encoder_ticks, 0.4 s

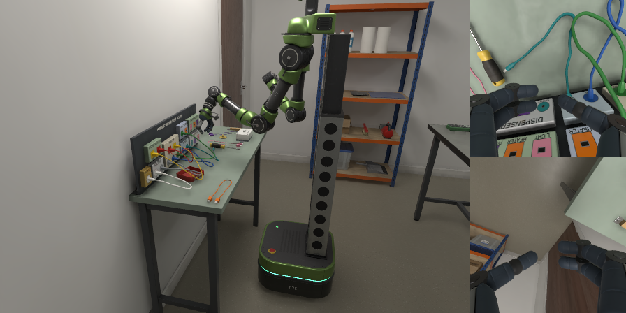R joints 43 -6 136 -53 -115 -100, 251 -519 1052, 9 -28 -95, 85 52 -7, 26, tips 0 -22 130, 12 21 131, -12 21 131. L joints -21 20 97 -44 -105 -102, 586 108 1004, 13 -2 -99, 34 94 3, 26, tips 0 22 130, 12 -21 130, -12 -21 130. Torso joints 702. Base. Camera -11 1719 1544, 23 -90 -37, -97 -25 0
2542,1985,3595,1442,741,916,26,0,-22,130,12,21,131,-12,21,131,1808,2271,3154,1551,852,884,26,0,22,130,12,-21,130,-12,-21,130,702,0,0,2048

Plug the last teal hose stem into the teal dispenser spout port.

2541,1985,3595,1442,740,916,26,0,-22,129,12,21,131,-12,22,131,1750,2233,3194,1662,1024,606,26,0,22,130,12,-20,130,-12,-22,130,702,0,0,2048
